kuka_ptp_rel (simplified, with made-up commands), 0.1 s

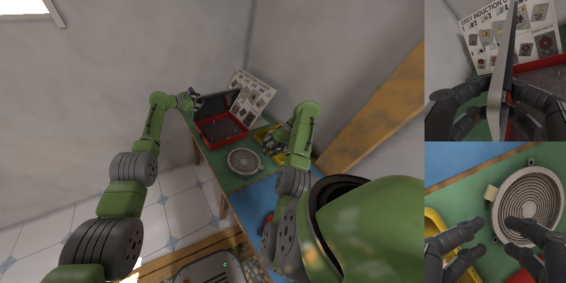R joints 44 6 85 20 96 -165 -33, 457 -452 99, 10 33 -94, 28 90 34, 22, tips 19 -19 147, 18 19 147, -18 19 147, -18 -19 146. L joints -18 61 21 20 67 -61 20, 795 -200 249, 47 -80 -38, -83 -26 -49, 1, tips 18 12 146, 18 -5 143, -18 -6 142, -18 11 145. Torso joints 606. Base. Head -20 46. Camera 111 -29 654, 66 -23 -72, -33 -94 0

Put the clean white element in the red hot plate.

R: PTP_REL {A1 -0.80, A2 0.87, A3 1.69, A4 -3.93, A5 -0.58, A6 0.03, A7 -3.97}
R: GRIP(21.7)
L: GRIP(0.0)
L: SET_middle({middle_x 0.0, middle_y -1.0, middle_z 0.4})
L: SET_ring({ring_x 0.0, ring_y -0.1, ring_z -1.0})
